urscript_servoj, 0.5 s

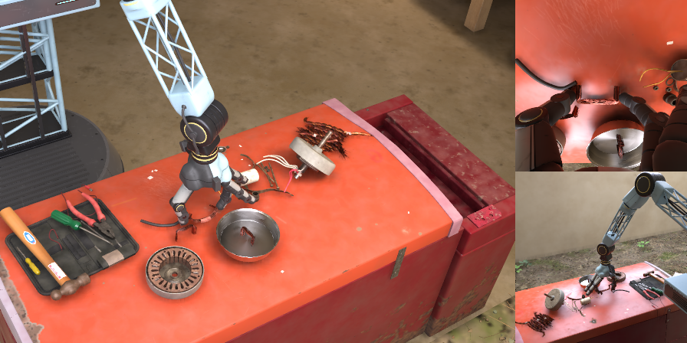R joints -13 60 11 94 -17 27 -56, 709 252 29, 0 3 -100, 1 100 3, 77, tips 0 -58 176, 30 126 155, 0 43 179, -30 114 166. Torso joints 416. Camera 1778 -366 1324, -59 42 -69, 53 85 7
servoj([-0.2239, 1.0485, 0.1858, 1.6475, -0.2965, 0.4657, -0.9771])
rq_move(126)
set_thumb([0.000, -0.058, 0.176])
set_index([0.030, 0.126, 0.155])
set_middle([0.000, 0.043, 0.179])
set_ring([-0.030, 0.114, 0.166])
set_torso([0.416])

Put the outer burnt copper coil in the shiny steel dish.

servoj([-0.2359, 0.9814, 0.1599, 1.6146, -0.2129, 0.4292, -0.8248])
rq_move(151)
set_thumb([0.000, -0.055, 0.176])
set_middle([0.000, 0.039, 0.178])
set_ring([-0.030, 0.119, 0.162])
